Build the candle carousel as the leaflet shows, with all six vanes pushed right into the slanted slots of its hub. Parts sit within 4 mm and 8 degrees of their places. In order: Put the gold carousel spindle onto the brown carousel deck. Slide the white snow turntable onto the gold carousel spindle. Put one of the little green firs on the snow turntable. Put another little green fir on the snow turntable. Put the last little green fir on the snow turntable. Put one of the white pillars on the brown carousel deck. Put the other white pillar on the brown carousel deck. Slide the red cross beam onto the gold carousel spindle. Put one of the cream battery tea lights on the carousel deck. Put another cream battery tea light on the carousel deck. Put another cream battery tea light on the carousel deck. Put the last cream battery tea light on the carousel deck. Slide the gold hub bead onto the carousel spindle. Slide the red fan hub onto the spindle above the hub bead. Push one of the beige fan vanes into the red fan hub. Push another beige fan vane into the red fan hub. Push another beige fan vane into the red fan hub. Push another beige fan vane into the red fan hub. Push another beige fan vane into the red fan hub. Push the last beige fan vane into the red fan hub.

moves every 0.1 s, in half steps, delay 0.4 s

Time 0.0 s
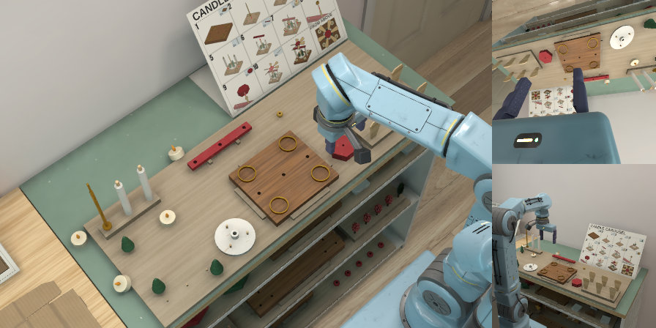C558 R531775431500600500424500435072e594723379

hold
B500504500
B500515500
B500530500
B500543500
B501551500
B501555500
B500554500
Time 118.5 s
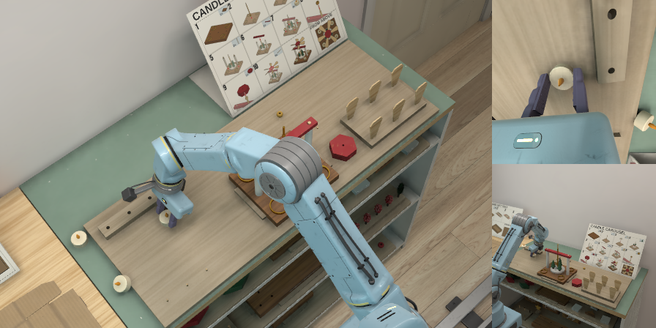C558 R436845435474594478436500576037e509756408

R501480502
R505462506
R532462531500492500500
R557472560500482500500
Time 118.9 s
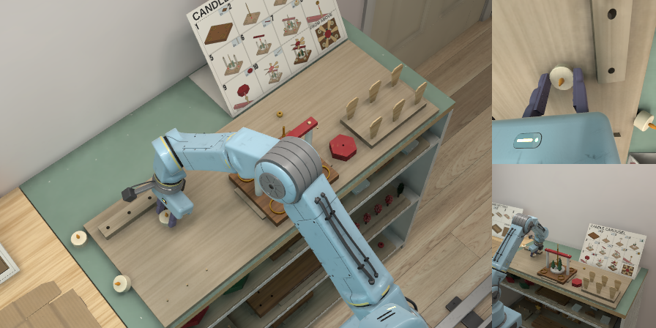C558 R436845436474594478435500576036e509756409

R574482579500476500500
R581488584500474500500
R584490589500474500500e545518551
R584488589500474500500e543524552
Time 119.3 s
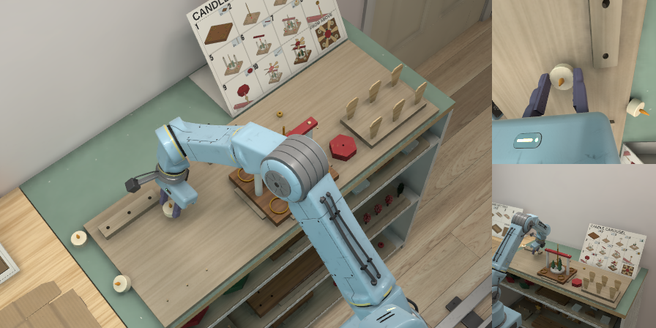C558 R440839440475594477432500573036e511754408

R584488589500474500500e537528547
R583490587502474499500e533532545
R586490588500474497500
R590490580499474498500
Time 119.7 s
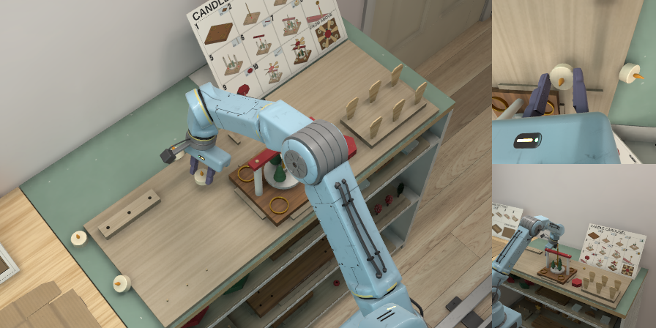C558 R458835459479594472419500558036e521756418

R602490560500472500500
R611490535500472500500
R610494511500474500500
R600502495500478500500
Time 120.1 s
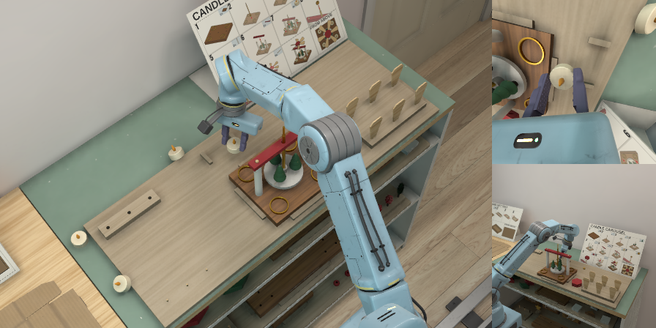C558 R477833478486594469409500541036e529763428

R565516492500486500500
R528526496
R504520499500498497500
hold
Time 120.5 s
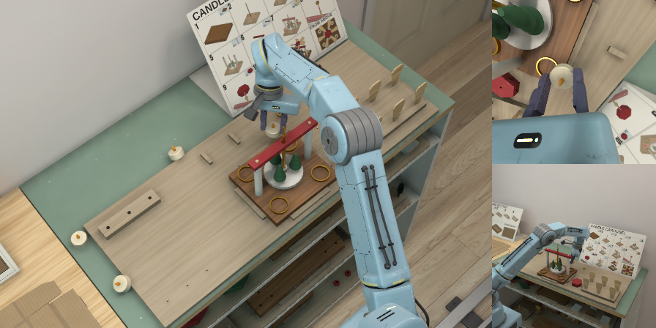C558 R501831484492594466402499522036e539763432

R500500500
hold
hold
hold
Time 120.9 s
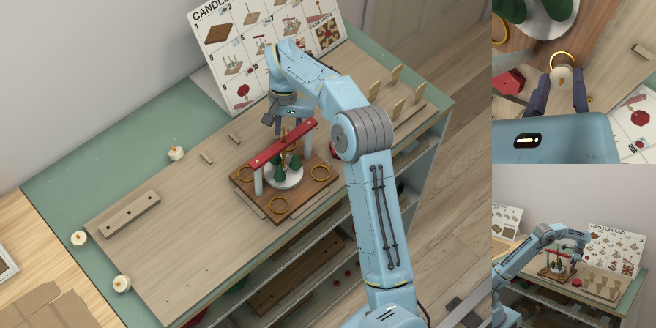C558 R507835483494594466401500517036e544761431

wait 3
R499504493498500501500
R498508484
R499510486
R500510490
hold
R500502497
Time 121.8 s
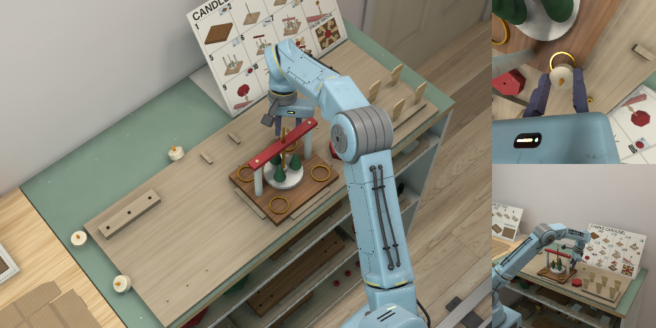C558 R507836483494594466402500517036e544761431

hold
hold
hold
R500504500
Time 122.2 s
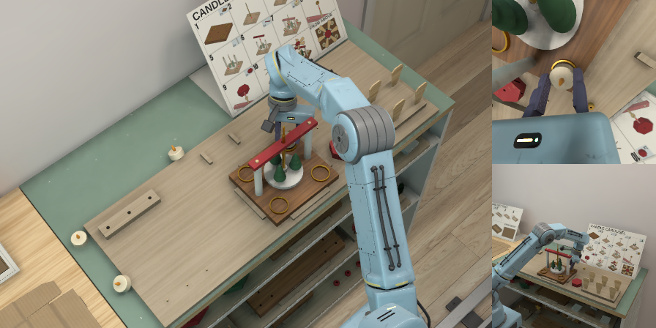C558 R507837481494594466402500517036e544760430

R500506500
R500508500
R501508502
R500510500
R500510500
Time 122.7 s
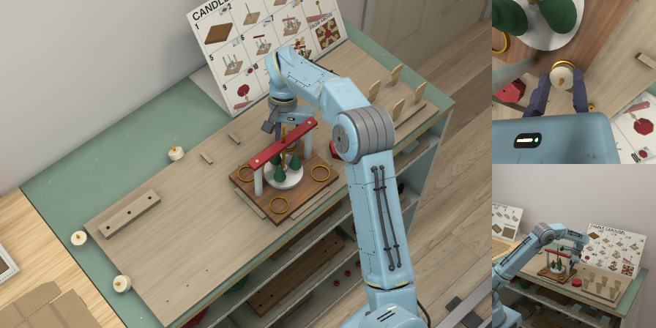C558 R507838480494594466402500517036e544760430

hold
hold
R500500500
hold
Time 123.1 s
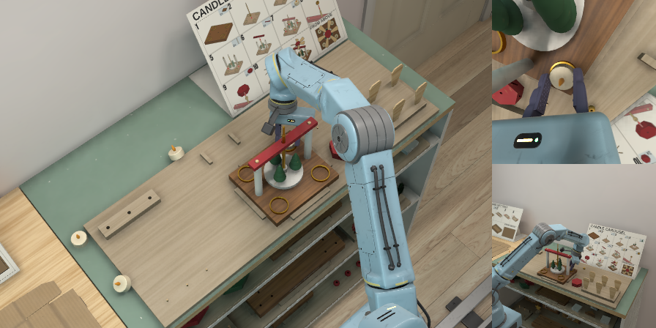C558 R507840480494594466402500517036e544761431

hold
hold
R500500500500500500511
hold
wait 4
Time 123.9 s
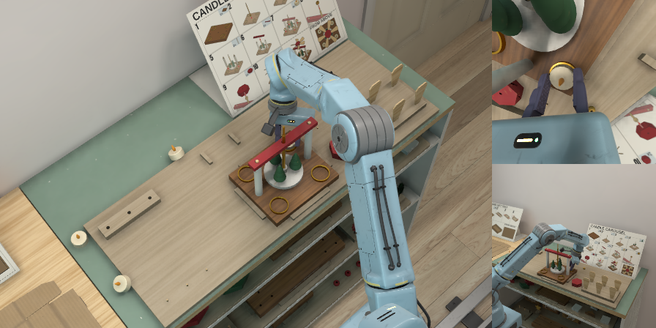C558 R507840480494594466402500517040e544761431

R496490505
R494476512
R487458515499508498500
R475448517496520498505
R453460514495540494500
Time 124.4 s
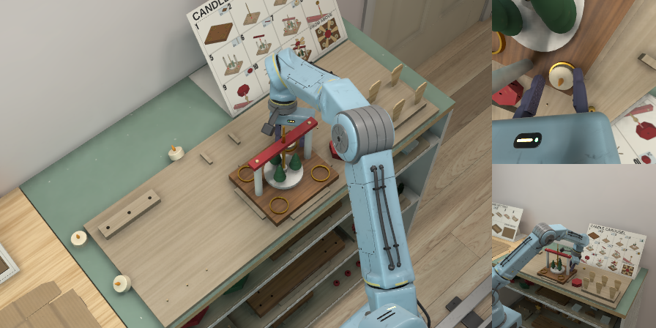C558 R507840480494594466402500517047e544761431

R432476507494556492500
R420484504493562491500
R421486503493564491500
R420490504491564492500
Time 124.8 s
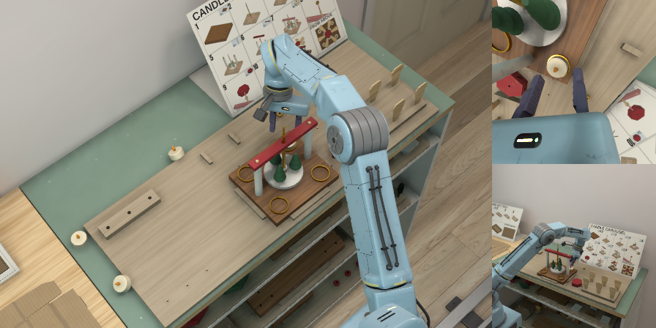C558 R504832484492593465403501524048e542761431

R422492505491564492500
R421500506491564489500
R421504506493564491500
R422508505493564491500
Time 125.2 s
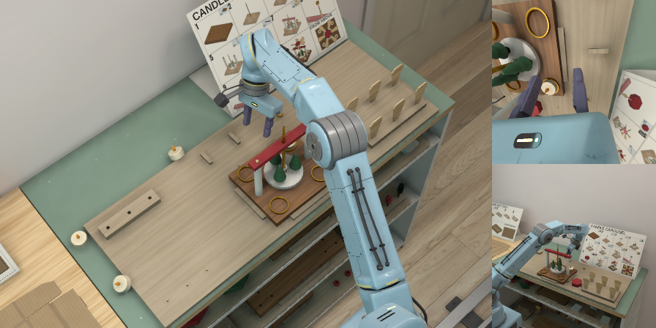C558 R485827485482592466428511569052e532765431

R425512505493564491500
R422518507493564491500
R424522506493564491500
R428526505493562491500
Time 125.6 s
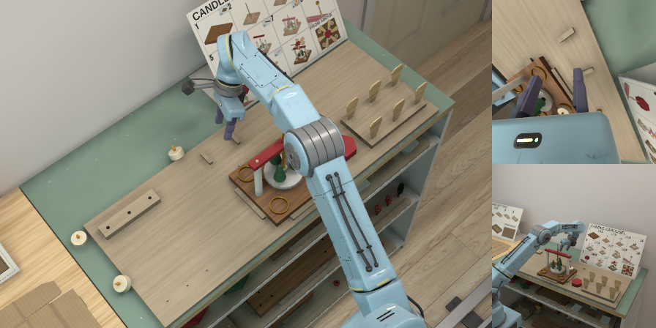C558 R470827486475592470464520591052e522770430

R434530506494554492500
R458534505496536495500
R480534503499518498500
R497520502
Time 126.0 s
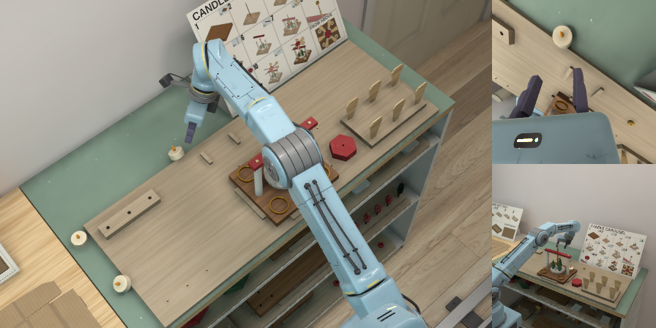C558 R452831488470593479519528594052e511777429

hold
hold
R500500500
hold
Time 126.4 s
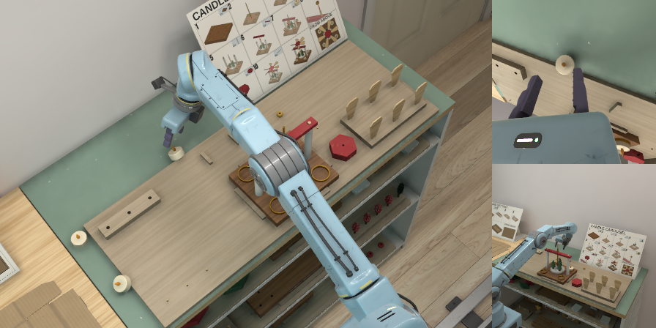C558 R444838489469594483541529586052e504784429

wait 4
R498518497504502505500
R495536491506502508500
R495542486503502508500e509480495
R493536488e506492501
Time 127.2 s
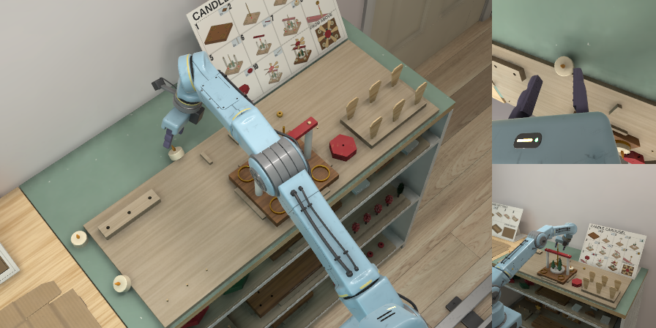C558 R444838489468593484541529587052e504784429

R495526491
R497514492
hold
hold
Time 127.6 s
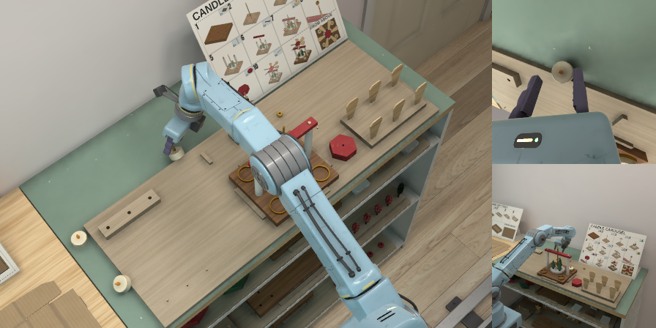C558 R443844487464592487540528587052e505780427

R500500500500500500460
R500500500500500500460
R500500500500500500460
R500500500500500500460
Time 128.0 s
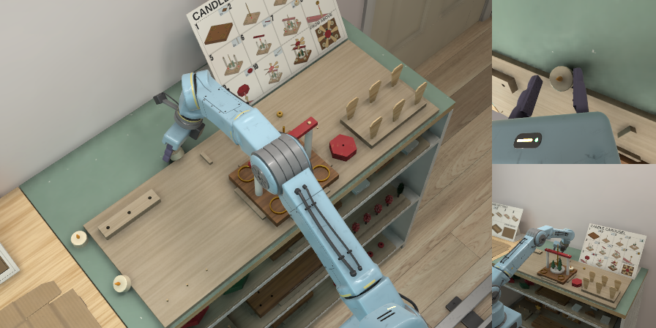C558 R442848485464592487541529587052e505780427

hold
hold
hold
hold
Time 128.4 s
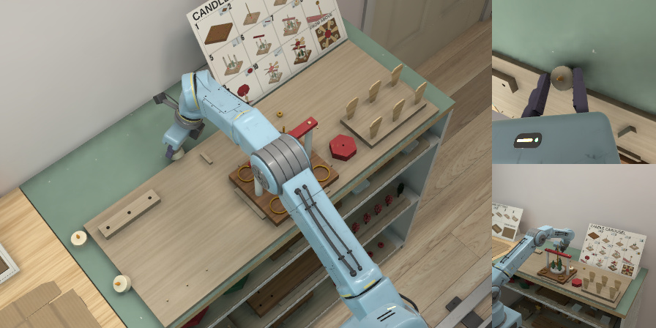C558 R442848485464592487540529587037e505780427

R502480499
R506456495
R528438481504500502500
R553432464506498505500
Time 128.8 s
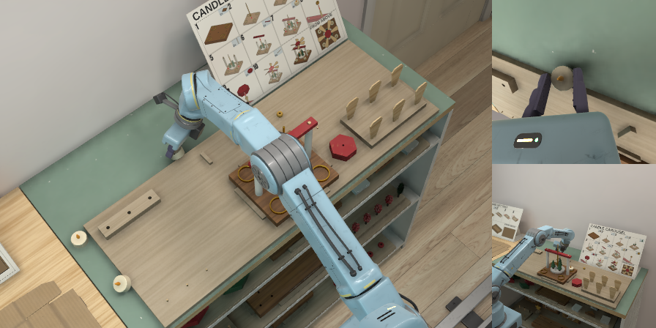C558 R442848485464592487541529587036e505780427

R572422449509498508500
R578422444509498508500
R582422439509498508500
R583422440509498508500
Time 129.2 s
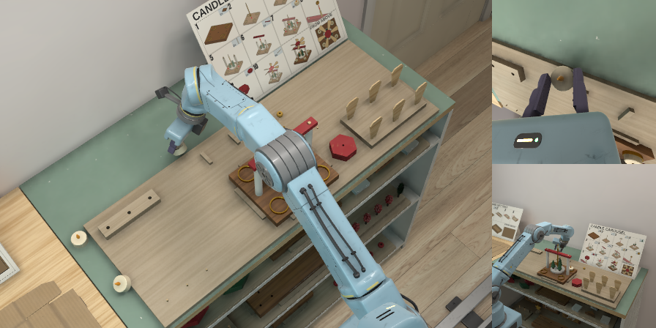C558 R446839482463592488540527588036e508773424

R581424442509498508500
R583422440509498508500
R583422440508498507500
R581422442508498507500
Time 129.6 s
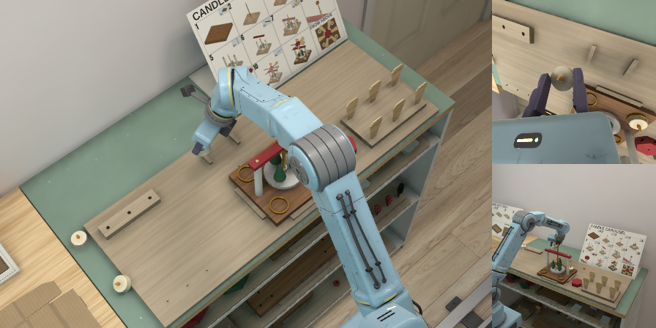C558 R463821470457590495537523590036e523748409

R584422442509498508500
R585428444510498510500
R590444453510498510500
R595466466511496511500
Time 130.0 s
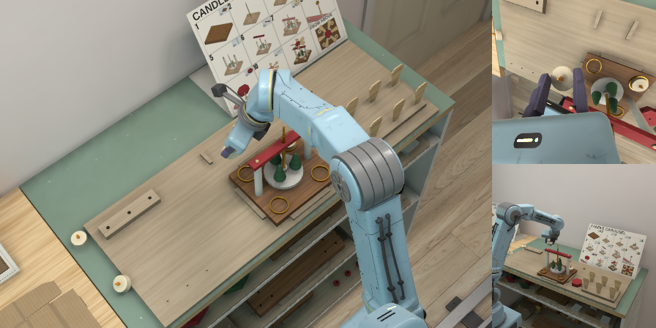C558 R481805457451587501535518592036e539732391

R595508492511496511500
R588548515513498510500
R574578536513498510500
R563592548510498510500
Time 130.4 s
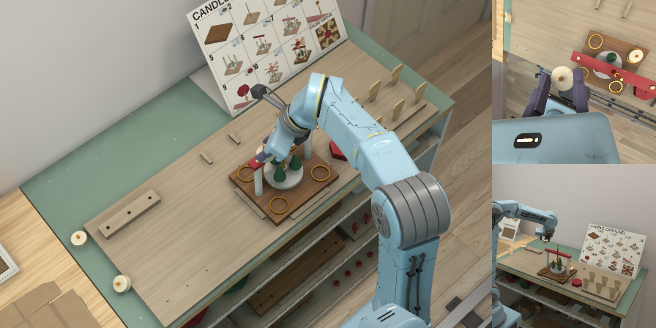C558 R498792446446584507533514594036e553725369

R557604554509498508500
R553604552511498507500
R550598547511498507500e516534599
R544594544509498508500
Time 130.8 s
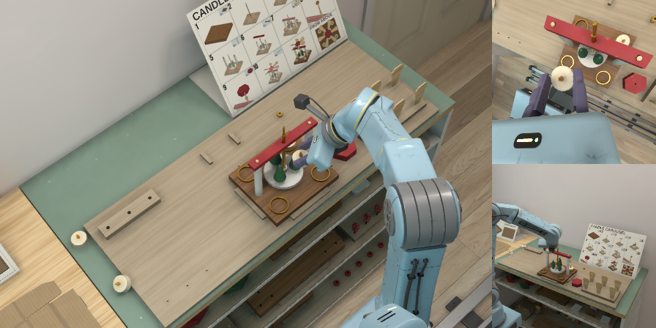C558 R519802449438577514529506595036e557724368

R529576528506500505500
R511554511
R502526503
hold
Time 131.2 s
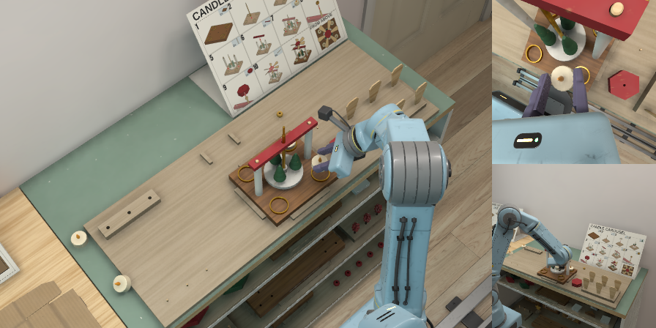C558 R530825460433572518527502596036e557730389

hold
hold
hold
hold
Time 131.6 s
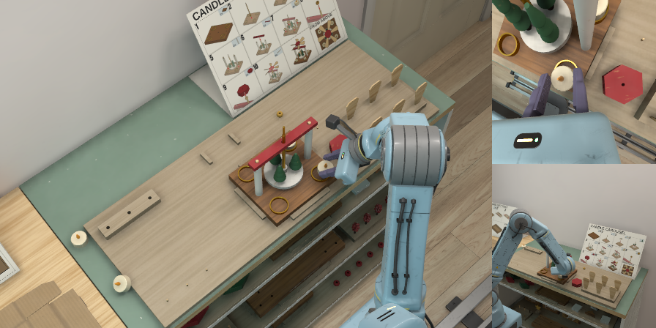C558 R533834463432571520528500596036e560735401

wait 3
R491504502
R485508504
R487510503498500501500
R492510503
hold
hold
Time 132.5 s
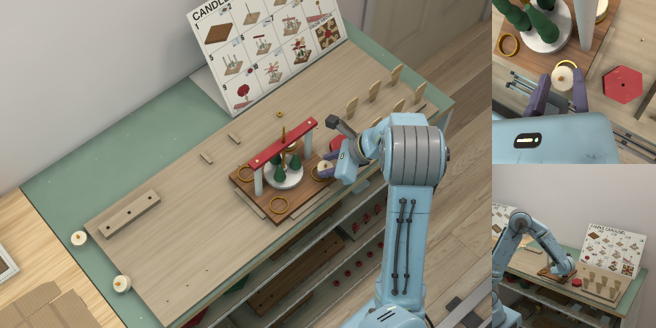C558 R532834463432571519528500596036e560735401

hold
hold
R500504500
R502508499
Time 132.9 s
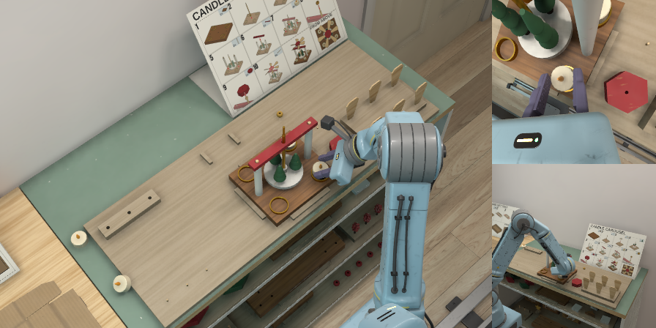C558 R530836463432571519528501596036e559736403

R502508499
R500508500
R498510501
R498510501
hold
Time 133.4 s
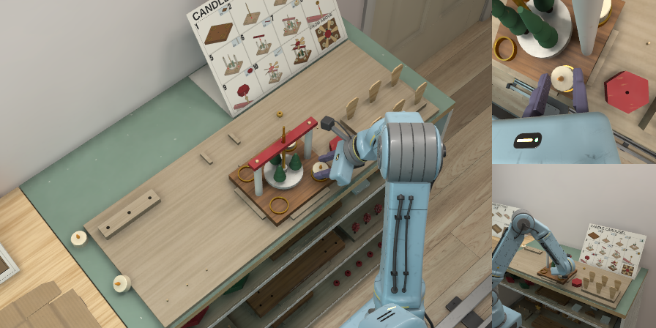C558 R530837463432571519528501596036e559737403

hold
R500500500500500500500
hold
hold
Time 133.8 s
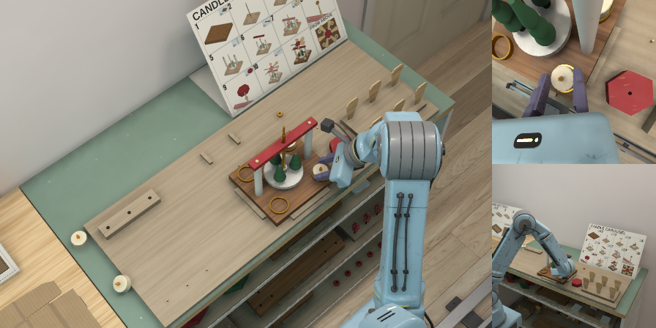C558 R530839463432571519528501596036e559737405

hold
R500500500500500500511
hold
hold
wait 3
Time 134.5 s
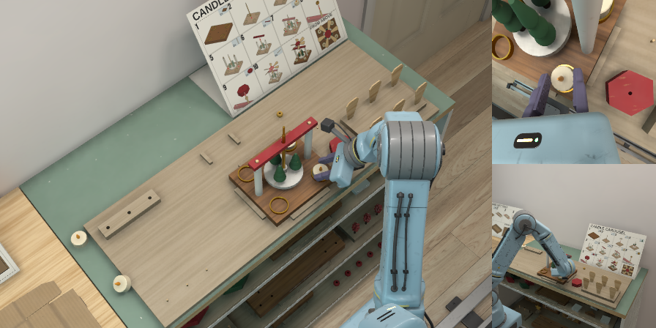C558 R530839463432570519528501596039e559737405

R508492501502500499500
R519482498
R522468483500496497500
R513458462499490496505
R478460433501480492500
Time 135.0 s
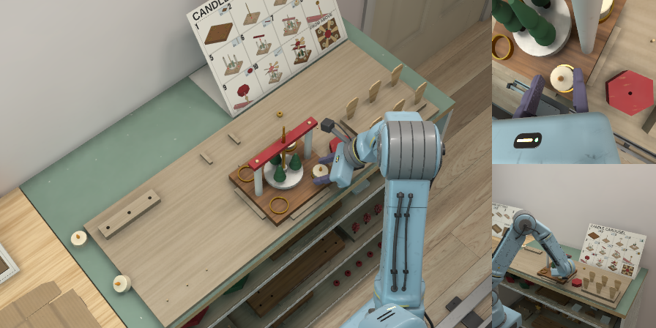C558 R530839463432571519527501596047e559737405

R443470410500472487500
R422478406499470486500
R414482410499468483500
R406488421499468483500
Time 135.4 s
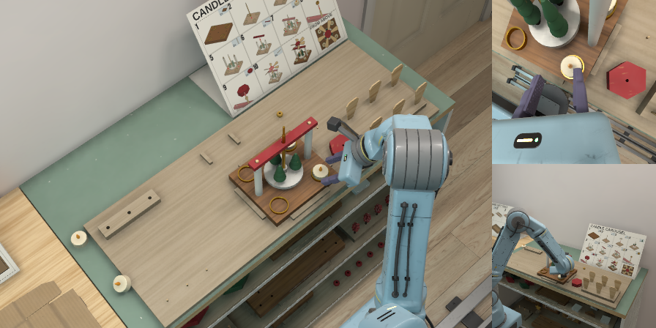C558 R533831457433572516522500597052e560734398

R399494432501468484500
R392502442501468484500
R389506452499468486500
R386508457499468486500
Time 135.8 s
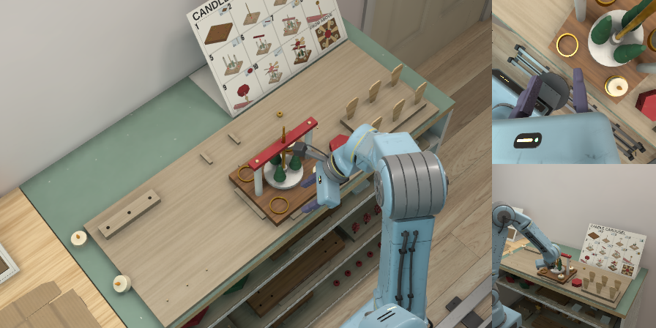C558 R516827438440580501499498600052e555728382

R386508457501468484500
R386508457501470484500
R388508458499470486500
R388508460499470486500
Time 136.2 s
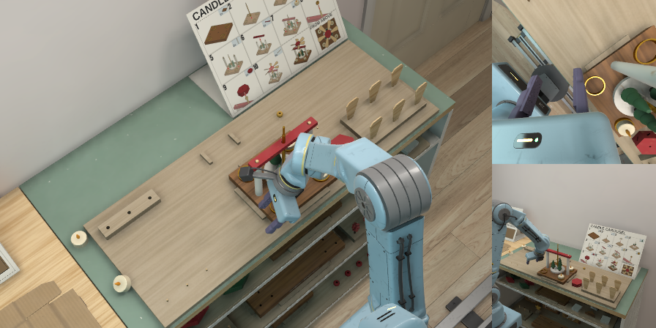C558 R492827426451586487475500597052e547727379

R387508459501468484500
R387508459501468484500
R390506459502470486500
R388508460500470487500
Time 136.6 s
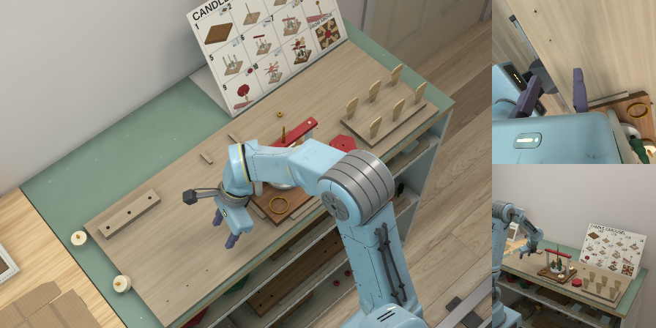C558 R467829417466591477453505588052e534731384

R391508461499470486500
R395508463501472484500
R396506462502472486500
R407508466500474490500
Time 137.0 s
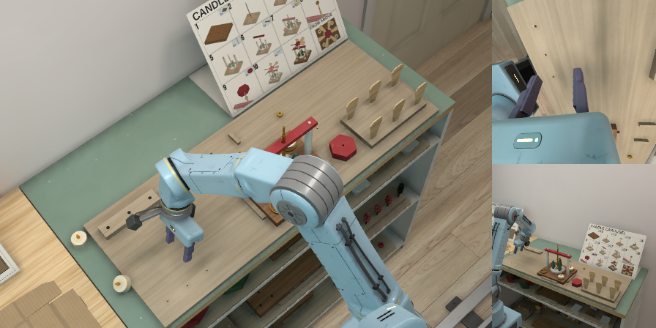C558 R442830408483594471434511574052e515740387

R418512473501478492500
R434516478501482492500
R458526485499488496500
R482528496
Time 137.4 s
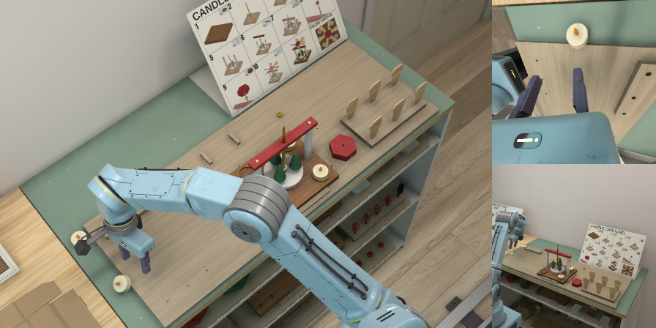C558 R422832401499595469422518560052e494755388

R496516501
R499506498500500500500
R500500500
hold
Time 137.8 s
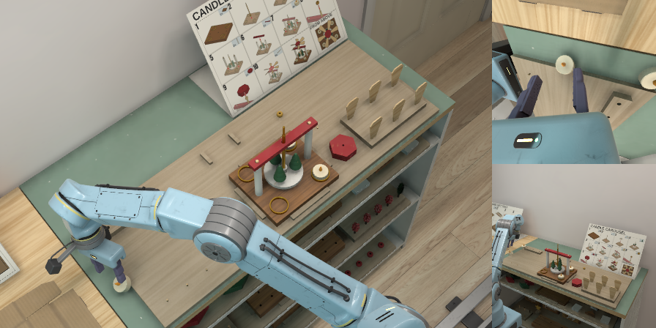C558 R407837396509595469416524549052e479771387

hold
hold
hold
hold
hold
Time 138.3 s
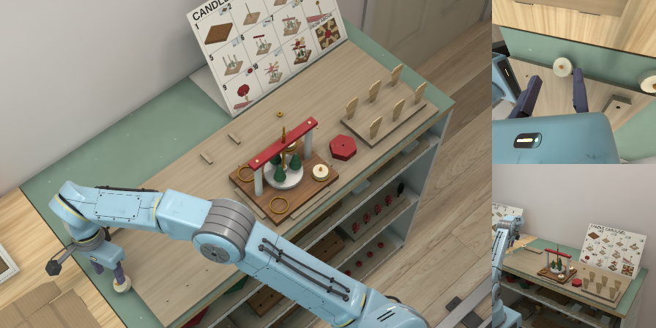C558 R407838396509595469416524549052e479772387

R508518497498500501500
R514536495495500504500
R514542495
R514538495e507498512
R511528494
R506514498
R503504498
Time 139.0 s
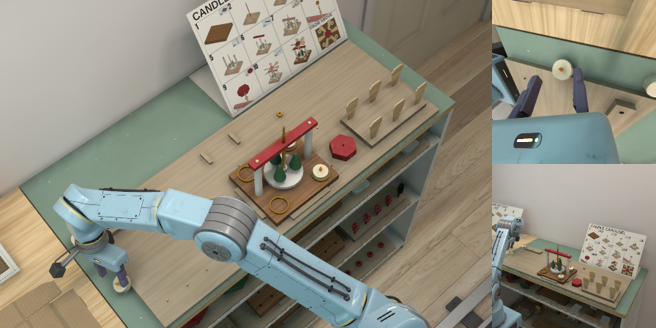C558 R409842395508594468416523548052e480771387

hold
hold
R498500501500500500460
R498500501500500500460
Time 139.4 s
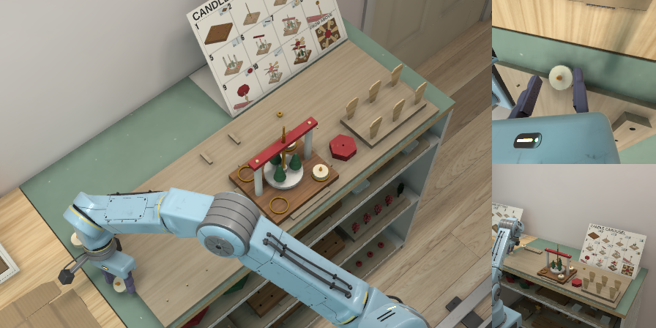C558 R411848394507594467416523548052e481771389

R500500500500500500460
R500500500500500500460
hold
hold
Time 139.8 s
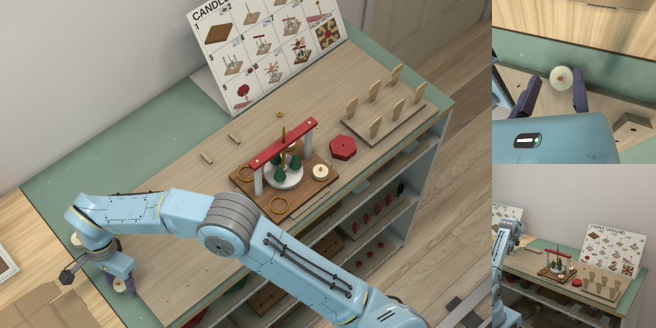C558 R411848394507594467416523548050e481771389

hold
hold
R502480499
R506460505497498500500
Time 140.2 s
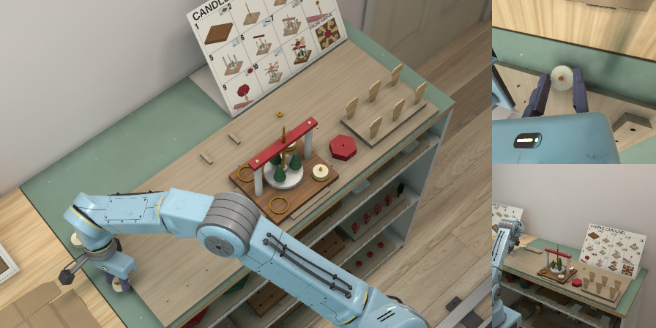C558 R411848394507594467416523548036e481771389

R532456525490480500500
R561468552484460499500
R583476570480446500500
R593482577476440501500
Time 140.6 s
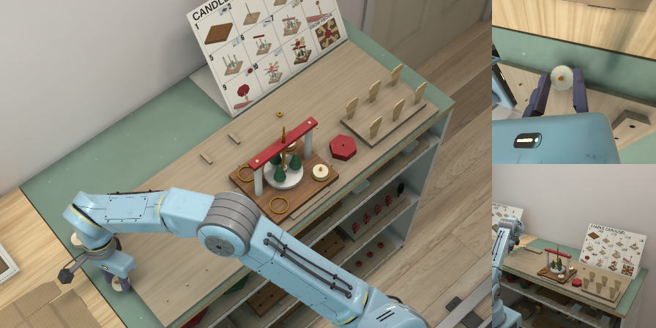C558 R411845394507594467415523548036e481770389

R598486581474438500500
R600486582474436500500
R594486579474438500500e536510556
R590486577476440498500e535512551
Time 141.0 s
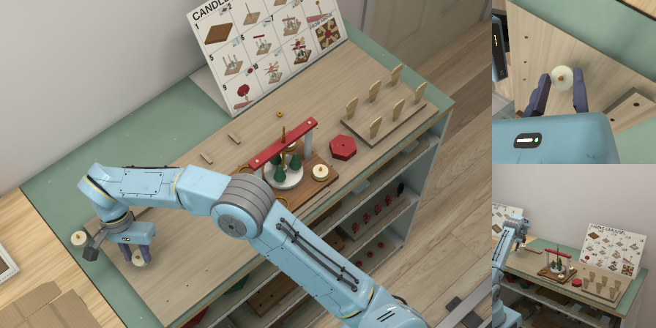C558 R425838406518590460405526517036e487767396

R591488578477442500500e533508543
R590488577477442500500
R590486580477440500500
R589486578477440500500
